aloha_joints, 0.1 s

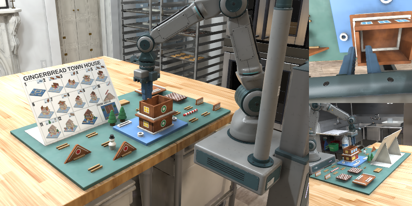R joints -48 11 -13 112 3 57 30, 403 249 1089, 0 1 -100, 4 -100 -1, 18. Torso joints 555. Base. Camera -483 1089 1547, 66 -66 -37, -71 -71 0
[-0.830, 0.194, -0.230, 1.957, 0.056, 0.990, 0.529, 0.16, 0.555, 0.000, 0.000, 0.000]

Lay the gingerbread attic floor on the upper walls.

[-0.755, 0.201, -0.243, 1.911, 0.057, 1.038, 0.338, 0.16, 0.555, 0.000, 0.000, 0.000]
